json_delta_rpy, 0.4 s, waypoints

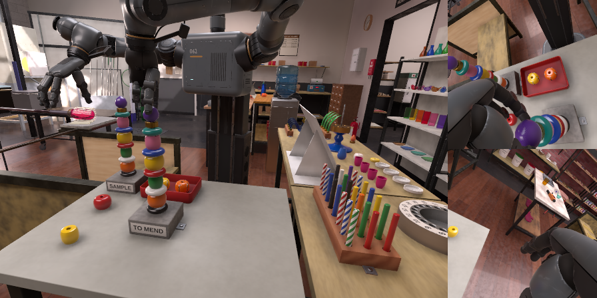R 552 -250 308, 0 0 -100, 100 0 0, 96, tips 17 -13 122, 29 106 123, 6 107 125, -18 107 121. L 584 96 313, 35 21 -91, 68 62 40, 17, tips 16 -23 123, 26 -69 124, 6 -44 66, -13 -41 58. Camera 1005 492 401, -86 -40 -31, -43 90 3

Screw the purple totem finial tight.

{"right": {"position": {"x": -0.2, "y": 0.8, "z": -0.1}, "rotation": {"roll": 0.0, "pitch": 0.0, "yaw": 0.1}}, "left": {"position": {"x": -4.0, "y": 3.6, "z": -0.5}, "rotation": {"roll": 0.2, "pitch": 0.2, "yaw": -52.4}, "grip": 0.02, "thumb": {"thumb_x": 3.2, "thumb_y": -17.7, "thumb_z": -4.9}, "index": {"index_x": -0.9, "index_y": 18.0, "index_z": -5.5}, "middle": {"middle_x": 0.0, "middle_y": -1.0, "middle_z": -2.0}, "ring": {"ring_x": 0.1, "ring_y": -0.2, "ring_z": -0.3}}}
